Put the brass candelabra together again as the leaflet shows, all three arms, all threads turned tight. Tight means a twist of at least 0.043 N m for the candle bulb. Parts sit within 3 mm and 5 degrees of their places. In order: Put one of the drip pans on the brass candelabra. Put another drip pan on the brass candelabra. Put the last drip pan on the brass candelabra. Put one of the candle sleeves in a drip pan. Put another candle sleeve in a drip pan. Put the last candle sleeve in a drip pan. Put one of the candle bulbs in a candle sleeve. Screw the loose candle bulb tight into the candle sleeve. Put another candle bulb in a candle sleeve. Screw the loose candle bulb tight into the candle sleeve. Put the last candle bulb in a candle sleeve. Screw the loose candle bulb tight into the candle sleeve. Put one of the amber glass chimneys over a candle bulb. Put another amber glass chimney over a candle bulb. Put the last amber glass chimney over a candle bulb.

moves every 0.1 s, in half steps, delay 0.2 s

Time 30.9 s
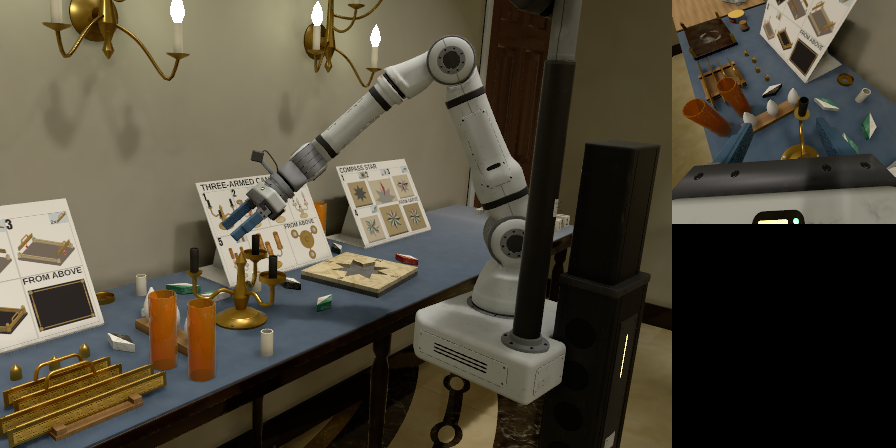C513 R445585563430565470460500592084e559489573

R488498460497492501500
R494498481
R500498494
hold
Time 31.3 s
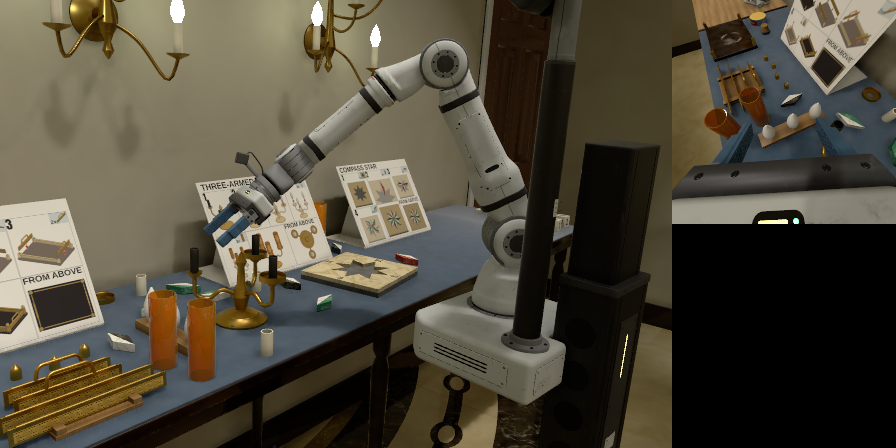C513 R440584549433564464452500588084e555490569

hold
R500500500
B500500496
B500500490
B500500480
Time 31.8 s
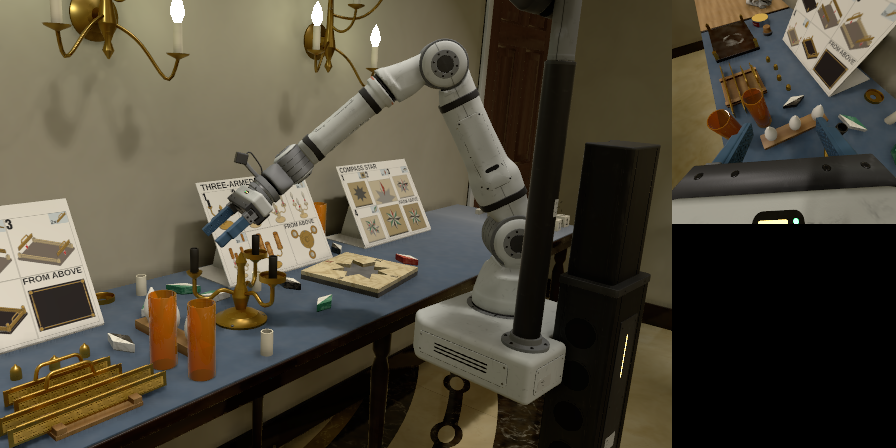C513 R440584548433564463452500588084e555491569

R499500502 B499500469
B499500460
R499500502 B499499450
B499499440
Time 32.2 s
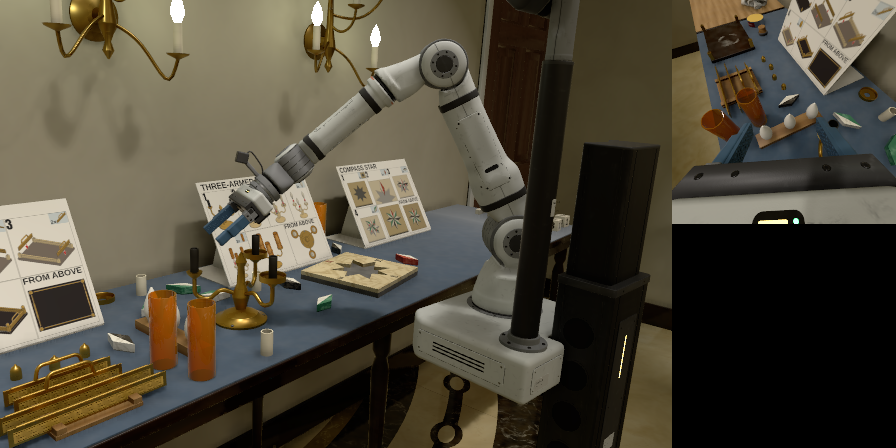C513 R440584553432564465455500589084e555491571

R501500503 B498499429
R501500503 B498498419
B498498411
B498497403
